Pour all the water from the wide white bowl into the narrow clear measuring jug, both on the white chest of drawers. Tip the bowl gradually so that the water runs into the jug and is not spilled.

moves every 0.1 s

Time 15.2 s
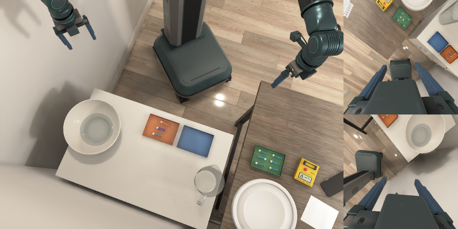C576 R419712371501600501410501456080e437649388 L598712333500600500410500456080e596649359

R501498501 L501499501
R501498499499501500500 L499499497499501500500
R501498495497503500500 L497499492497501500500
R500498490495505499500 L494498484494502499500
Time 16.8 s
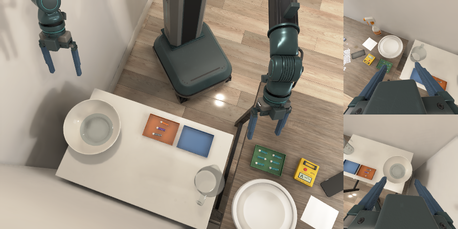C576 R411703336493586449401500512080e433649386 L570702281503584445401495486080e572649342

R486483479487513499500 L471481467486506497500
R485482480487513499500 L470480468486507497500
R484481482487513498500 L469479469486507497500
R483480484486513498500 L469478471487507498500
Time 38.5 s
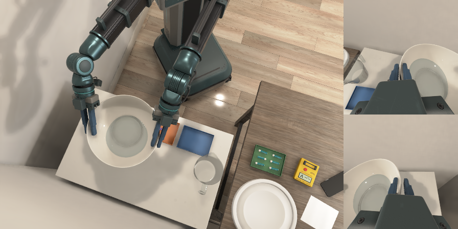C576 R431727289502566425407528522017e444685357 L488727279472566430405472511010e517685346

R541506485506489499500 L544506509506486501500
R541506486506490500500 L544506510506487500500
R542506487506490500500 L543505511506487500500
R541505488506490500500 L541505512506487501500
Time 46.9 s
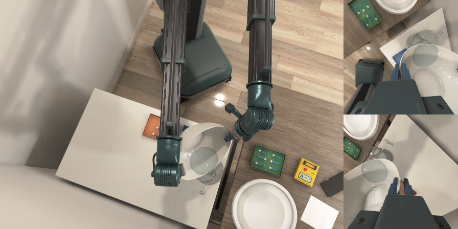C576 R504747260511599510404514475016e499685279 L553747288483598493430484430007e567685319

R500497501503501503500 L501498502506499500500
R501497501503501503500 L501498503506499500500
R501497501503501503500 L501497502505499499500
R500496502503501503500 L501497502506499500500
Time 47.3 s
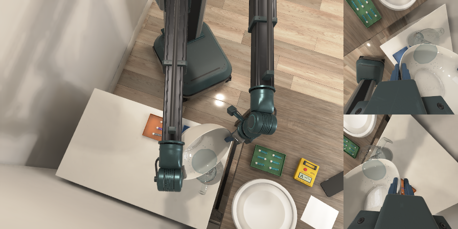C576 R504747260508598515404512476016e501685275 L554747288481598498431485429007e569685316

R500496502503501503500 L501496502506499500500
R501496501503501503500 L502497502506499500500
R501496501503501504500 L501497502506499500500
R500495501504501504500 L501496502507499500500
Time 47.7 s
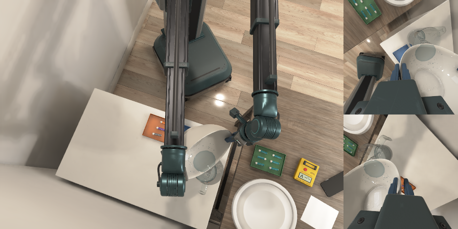C576 R504747260505598521403510476016e502685272 L554746288477597503432486428007e571685312

R500495501504501504500 L501496502507500500500
R501495501504501504500 L502496502506500500500
R501495501504501504500 L502496502506499500500
R501495501504501504500 L502495502507499500500
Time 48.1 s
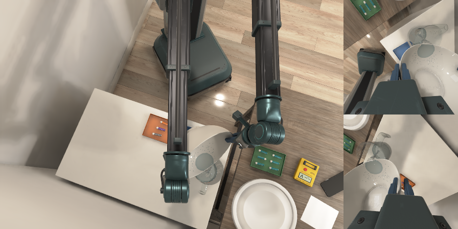C576 R504746260502596527403508477016e505685268 L554746288474596509432488428007e573685308

R501494501504501504500 L502495501507500500500
R501494501504501503500 L501495502507500500500
R500494502504501503500 L500494503507500500500
R498493505504501503500 L499494507507500500500
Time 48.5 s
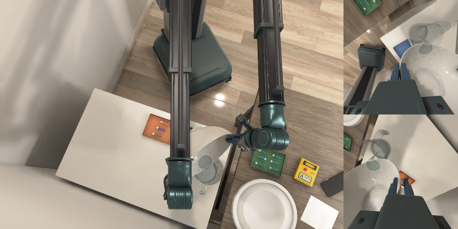C576 R504745260498594534403506478016e507685264 L554744288470594516432491427007e575685304

R497493509504501504500 L497494510507500500500
R496493510504501503500 L496494511507500500500
R496493510504501503500 L496493511507500500500
R497494506 L498495508
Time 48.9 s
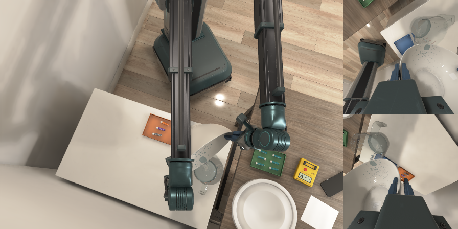C576 R502743263495592540402504478016e507685264 L552743291466591522433493426007e575685304

hold
hold
hold
hold
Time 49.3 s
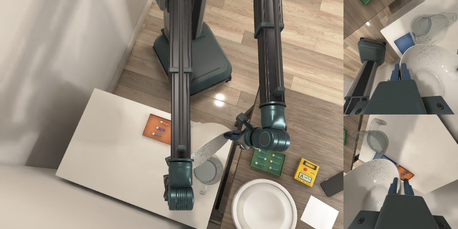C576 R502743263494591540402503478016e507685264 L552743292466591523433493426007e575685304

hold
L501497503
R500496502500500501500
hold
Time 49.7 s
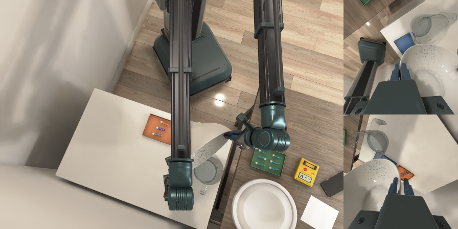C576 R502743263494591540402503478016e507685264 L552743292466591523433493426007e575685304

hold
hold
hold
hold
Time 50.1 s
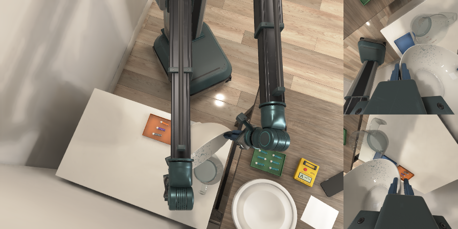C576 R502743264494591540402503478016e507685264 L552743292466591523433493426007e575685304

R501497500 L501497502
R503499496497501500500 L503499498500500496500
R506501492495501498500 L506502494498500494500
R506503492492501497500 L506504493495500493500
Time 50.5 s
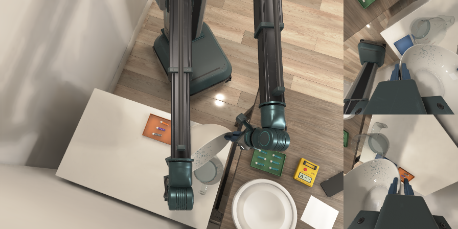C576 R503744262495592538403504478016e507685264 L552743290467592520433492426007e575685304

R504504494489501495500 L505505495492500491500
R501505499486500493500 L502505500489500490500
R499503502484500492500 L500504503487499488500
R499501504482501492500 L500502505486499488500
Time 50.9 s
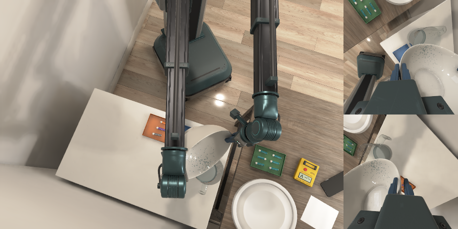C576 R504747260507598518404511476016e501685274 L554747288479598501431486429007e570685314

R498498505482501492500 L499499505485499488500
R492495509482503492500 L494496507485500488500
R484492515483505492500 L488494509486502488500
R472490522484508494500 L480492510487505489500
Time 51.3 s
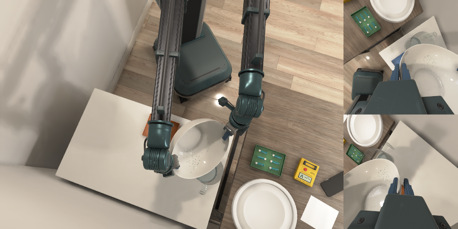C576 R500746263521597493405519475016e490685293 L551746290493597476427479435007e560685331

R463489526485511495500 L473490509488508491500
R455488527486514496500 L467489505488510492500
R452488527487515497500 L463489502489511493500
R450488525487515498500 L460489499489511494500
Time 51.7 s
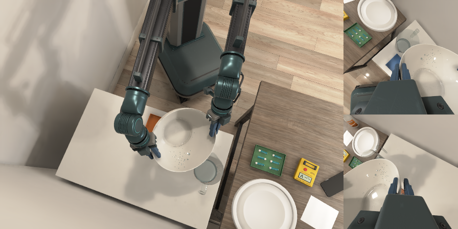C576 R482742273527591469404523486016e473685317 L537742292496591458415475453007e546685343

R450487524488516498500 L458488496489511495500
R448485522488516499500 L456486494489511496500
R448484521488516499500 L454485492489511496500
R447484521488516500500 L452485492489512496500
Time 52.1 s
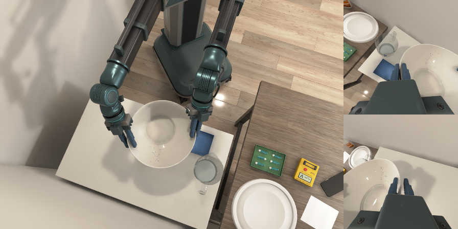C576 R460737282521582448403526501016e458685338 L517737289489582444407472476007e533685348

R447484521489517501500 L450485491489512497500
R447485522490517501500 L448486491491512499500
R447486523492517501500 L446487492492511499500
R447487524492517501500 L445487494492511499500
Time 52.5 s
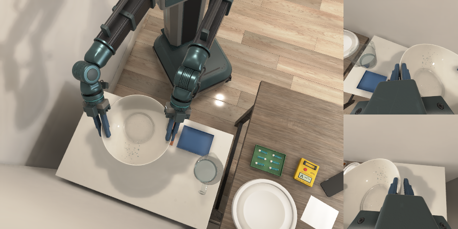C576 R437731290508574433406527519016e446685354 L494731285477573436404471502007e520685348

R448487525493517502500 L444487495492512500500
R449486526493517502500 L443487495493512501500
R451486525493517502500 L443486496493511501500
R452486525493517503500 L443486497493511501500
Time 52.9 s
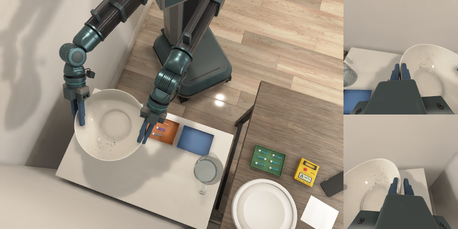C576 R415727300490566425411528536016e437685367 L469727282460565435408470526007e507685345

R453485526493516503500 L443486499493511502500
R455485527493516503500 L442485500493511503500
R458486527494516503500 L444486501494510503500
R464487524495514503500 L451487502494508502500
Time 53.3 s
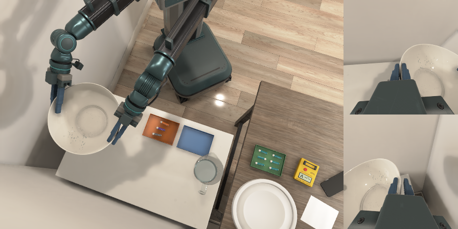C576 R395722311471557423419528552016e431685377 L444721281444557440418470548007e493685341

R471488520495512503500 L460489503495506502500
R479490516496509502500 L470490503496504502500
R486493512497507501500 L479493503498502501500
R494495506 L491495502
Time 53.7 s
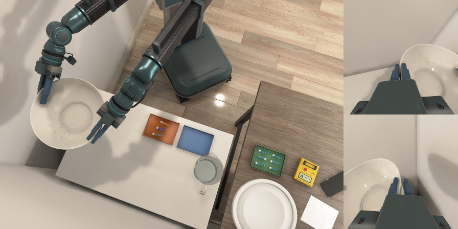C576 R384718317460552425425528560016e428685382 L430718282435552444425470559007e485685339

L499497502
L502497501500496500500
L502498501
hold
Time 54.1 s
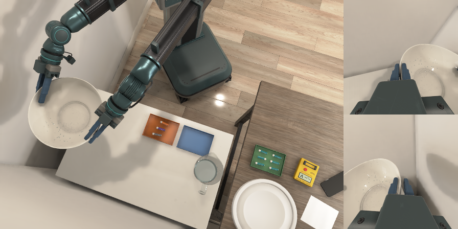C576 R384718318460552425425528560016e428685382 L429718282435552444425470559007e484685339

R503498501
R503500501e500503499 L503500501e497503503
R503504501e500507499 L503504501e497507503
R503508501e500511498 L502509501e497511502
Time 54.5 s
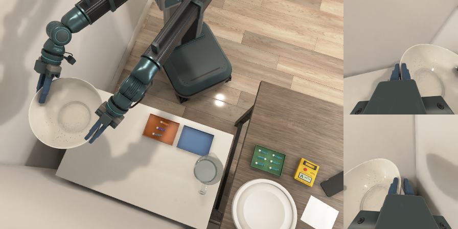C576 R384719318459552425425528560016e428686382 L429719282435551444425470559007e485686339

R502512500500502500500e500515498 L502513501e496515502
R503517500e499519498 L502517501e496519502
R503521500e499521498 L502521501e496521502
R503524501e499523497 L502525501e495523501
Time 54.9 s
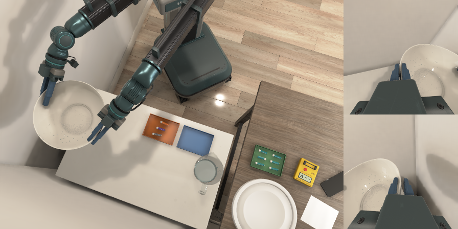C576 R384727318459552425425528560016e428694382 L429727282435552444426470560007e485694339

R503526500e498522496 L503526501e495522501
R503525500e498522497 L503525501e495522501
R502524500e498522497 L502524501e495522502
R502523501e499522498 L502523501e496522502
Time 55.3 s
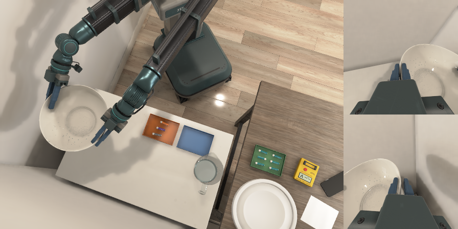C576 R384738318460553426425528560016e428704381 L429738282435553445425470559007e484704338

R503522501e499522498 L502522501e496522502
R503522501e500522498 L503522501e497522503
R503522500e499522498 L503522501e496522503
R502522500e499522498 L503522501e496522502
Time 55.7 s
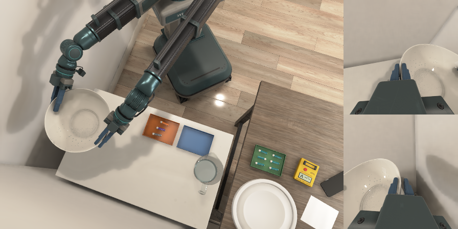C576 R384748318460553425425528560016e428714382 L429748282435553445425470559007e484714338

R502522500e499522498 L502523501e496522502
R502524501e499522497 L502525501e495522502
R503524501e499522497 L502524501e496522502
R503523500e499522498 L503523501e496522502
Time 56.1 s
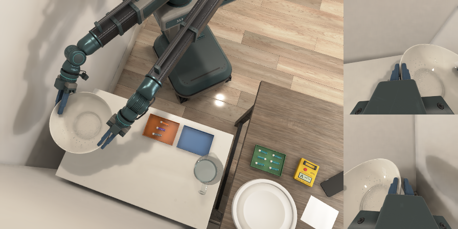C576 R384758318460553426426528561016e428724381 L429758282435553445425470559007e484724338

R503522500e499522498 L503522501e496522502
R502522500e499522498 L502522501e496522502
R502522500e499522498 L502522501e496522502
R502522500e499522498 L502523501e496522502
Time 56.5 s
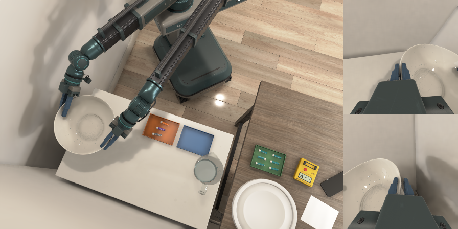C576 R384768318460553425425528560016e428734381 L429768282435553445425470559007e484734338

R503523500e499522498 L502524501e496522502
R503523500e499522498 L502524501e496522502
R503522500e500522498 L503522501e497522502
R503521500e499522498 L502522501e497522503
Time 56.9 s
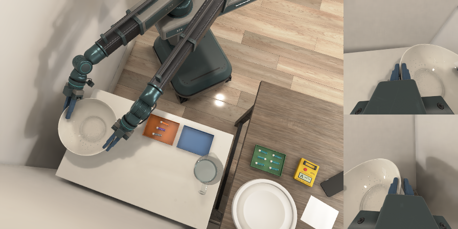C576 R384778318460553425425528560016e428744381 L429778282435553445425470559007e484744338

R502520500e500522499 L502520501e497522503
R502517500e500522500 L502517501e498522504
R503512500e500517500 L502512501e498517504
R503510500e500510499 L503512500e497510501
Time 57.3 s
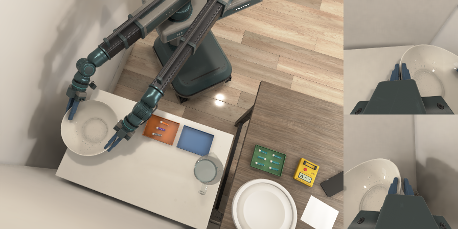C576 R384784319458551425426529560017e428753382 L429783283434549443426470560007e484753339

Re499505499 Le497505500
L504514499
L505514499
R503504497
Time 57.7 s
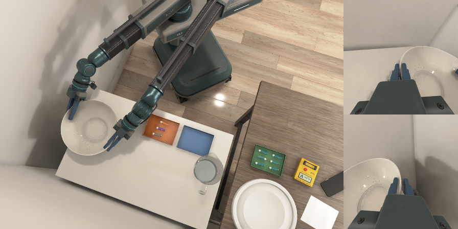C576 R383785319458551425426529561016e428754381 L428783283434547442426470560007e484754339

hold
R500501498500501501500 L500501498501498500500
hold
L501502497502498500500
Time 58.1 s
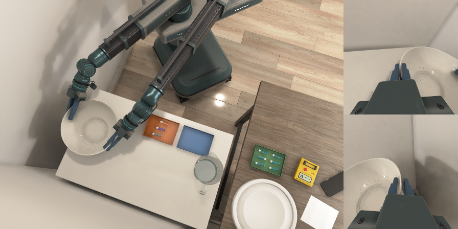C576 R383786319458551425426529561016e428754382 L428782283433546441426470561007e484754340

hold
R502499497 L502502497
hold
hold
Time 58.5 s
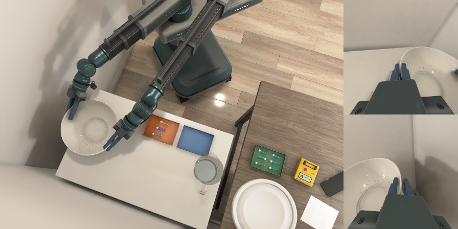C576 R383786319458551425426528561016e428754382 L428782283433546442426470561006e484754340

R501500497500499500540 L502503497501499499540
R501500497500499500540 L502503497501499499540
R501500497500500500540 L502503497501499499540
R501499497500500500540 L502503498502499500540
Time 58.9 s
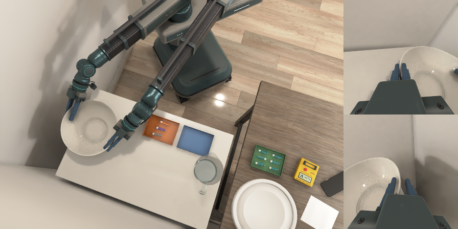C576 R383786319458552426426529561033e428754382 L428783282433546442426470561010e484754340

R501498498500500501540 L501501500501499500540
R502497500500500501532 L503499500500499500540
R502497501 L503498501500499500540
L502498501
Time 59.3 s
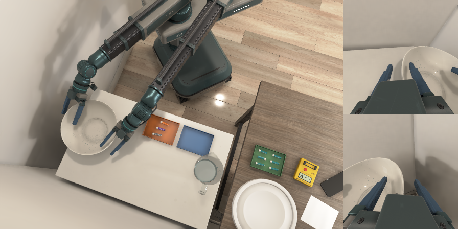C576 R383787318458552426426528561077e428754381 L428784282434547442426470560047e484754339

hold
hold
hold
hold
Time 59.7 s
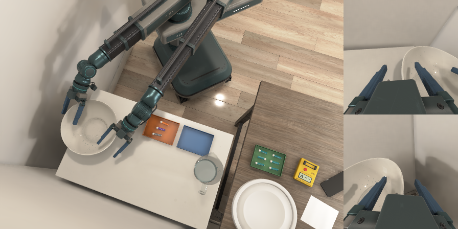C576 R383787318458551425426528561080e428754381 L428784282434547442426470560079e484754340

hold
hold
R500495501e498497500 L501495501e499497499
R500489501e498491500 L501489501e499491499
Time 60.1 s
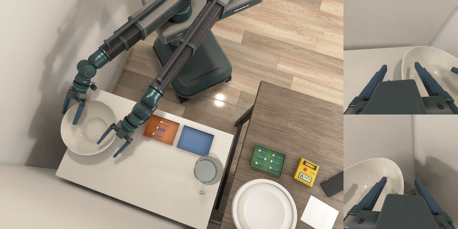C576 R383786318458552426426528561080e428753381 L428784282434547442426470560079e484753340

R501481501e498484500 L501481501e499484499
R501474501e499479501 L500475501e500479499
R501469501e500477502 L500470501e501477500
R500469501e499478502 L500469501e501478500
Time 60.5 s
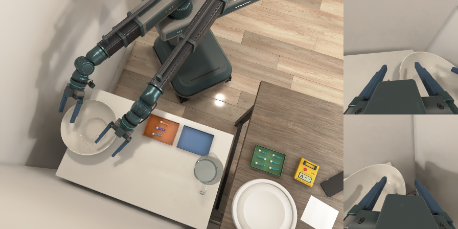C576 R383777318457551425426528561080e428745382 L428775282434547441426470560079e484745340

R501471501e499478501 L501471501e501478500
R501473500e498478500 L501473501e500478499
R501472500e498478500 L501473501e500478499
R500472501e498478500 L500472501e500478499
